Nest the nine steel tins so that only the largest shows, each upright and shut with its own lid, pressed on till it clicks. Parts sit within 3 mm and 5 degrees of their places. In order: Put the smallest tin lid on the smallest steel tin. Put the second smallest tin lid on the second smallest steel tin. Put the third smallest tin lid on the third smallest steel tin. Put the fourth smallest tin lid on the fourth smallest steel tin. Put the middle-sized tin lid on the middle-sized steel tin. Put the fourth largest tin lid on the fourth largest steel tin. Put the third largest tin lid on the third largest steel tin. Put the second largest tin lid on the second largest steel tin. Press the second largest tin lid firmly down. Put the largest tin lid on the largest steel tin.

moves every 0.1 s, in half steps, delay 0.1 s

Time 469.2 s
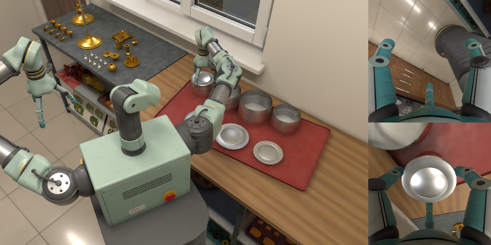C546 R523756572500600500400500500109t500436647i555531647m447530647e544700504 L378698460500600500590500544142t500582647i571459647m429459647e334659408

R500518497
R499518496
R500518497
R500518497
hold
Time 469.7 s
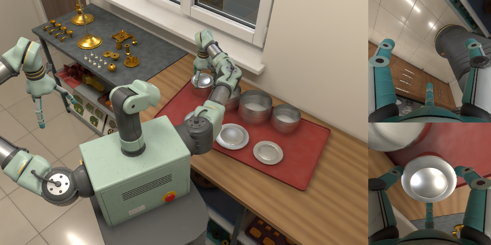C546 R523758572500600501400500500109t500436647i555530647m447530647e544701504 L378698459500600500590500544142t500582647i571459647m429459647e334659408

hold
R500506497
R500498497
R500494497
R500490497
R500484494i463480495
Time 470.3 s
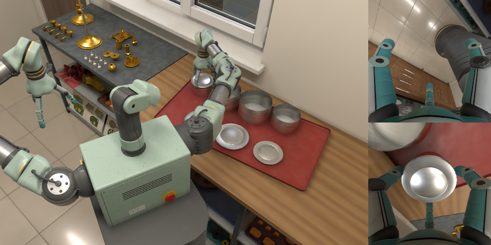C546 R523757572500600500400500500109t500436647i555530647m447530647e544701504 L378698460500600500590500544142t500582647i571459647m429459647e334659408

R500472494
R499446496
R499418496
R500390494500502500500
R506370489
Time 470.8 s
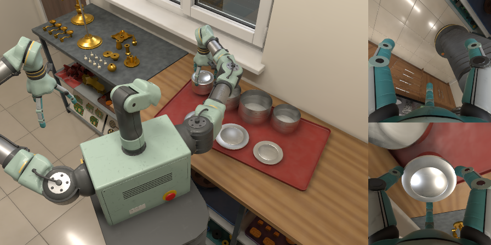C546 R523749572500600500400500500109t500436647i555531647m447530647e545694504 L378698460500600500590500544142t500582647i571459647m429459647e334659408

R520364481500504500500
R538370470500504500500
R563396454500506500500e547440472
R584422440500508500500e570458458
R601454429500508500500e588482447
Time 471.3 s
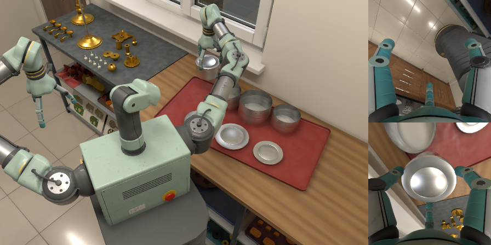C546 R531723566500600500400500503109t500436647i555531647m447530647e554680499 L378698460500600500590500544142t500582647i571459647m429459647e334659408

R607476426500508500500e591500439
R608490425499508499500
R608496425499508499500
R607496424500508500500
R608496422500508500500
